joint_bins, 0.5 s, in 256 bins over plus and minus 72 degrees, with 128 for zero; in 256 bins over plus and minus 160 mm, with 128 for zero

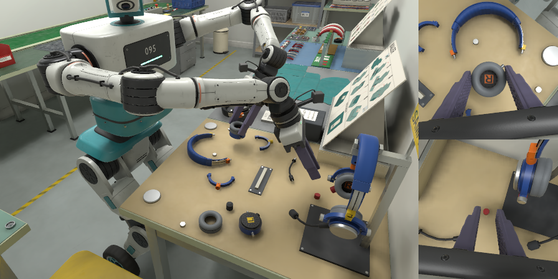R joints 95 7 -103 60 -102 58 -135, 689 0 99, 51 14 -85, 26 -96 0, 28. L joints 109 39 -119 99 -50 69 -81, 398 121 85, -29 -32 -90, -80 59 5, 61. Torso joints 287. Base. Camera 746 -636 592, -43 71 -56, 86 52 -1

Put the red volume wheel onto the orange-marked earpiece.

122 125 126 122 126 123 127 56 129 135 126 127 140 114 173 88 128 128 128 128
